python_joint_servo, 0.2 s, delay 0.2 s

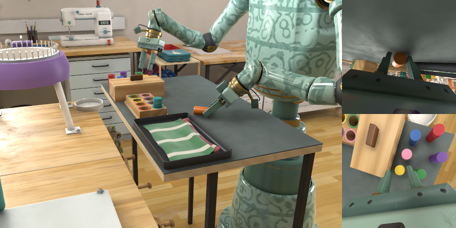R joints 19 32 0 107 85 -121 24, 472 -339 94, 33 19 -93, 50 -87 0, 40. L joints 22 37 -65 123 24 -68 57, 369 56 17, 56 -43 -71, 61 79 1, 38. Torso joints 414. Base. Camera 884 1049 427, -33 -87 -35, -94 35 1
right.servo_j([0.335, 0.567, -0.005, 1.862, 1.488, -2.112, 0.423])
right.gripper.move(0.040)
left.servo_j([0.381, 0.653, -1.134, 2.145, 0.414, -1.178, 0.991])
left.gripper.move(0.038)
torso.move(0.414)
base.move(0.000, 0.000, 0.000)

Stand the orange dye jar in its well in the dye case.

left.servo_j([0.381, 0.652, -1.134, 2.144, 0.414, -1.178, 0.991])
left.gripper.move(0.031)
